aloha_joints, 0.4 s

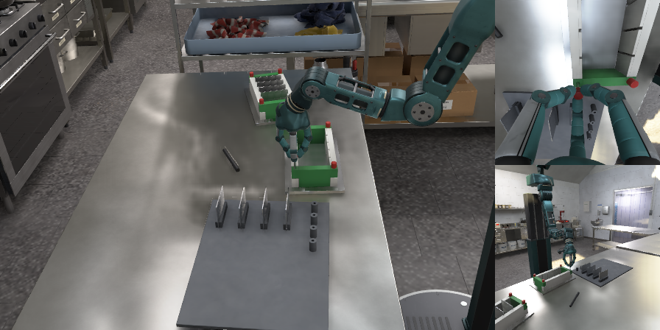R joints 10 13 93 -13 -70 -159, 505 -101 118, -1 1 -100, -86 51 2, 10, tips 0 -12 153, 12 7 153, -12 7 152. Torso joints 830. Base. Camera 490 1200 953, 9 -83 -55, -100 -7 -6
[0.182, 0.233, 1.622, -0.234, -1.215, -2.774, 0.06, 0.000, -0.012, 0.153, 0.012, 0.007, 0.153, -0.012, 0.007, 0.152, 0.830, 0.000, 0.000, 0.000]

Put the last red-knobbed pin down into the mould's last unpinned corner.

[0.182, 0.229, 1.588, -0.238, -1.177, -2.764, 0.00, 0.001, 0.002, 0.146, -0.005, -0.004, 0.141, 0.005, -0.001, 0.142, 0.830, 0.000, 0.000, 0.000]
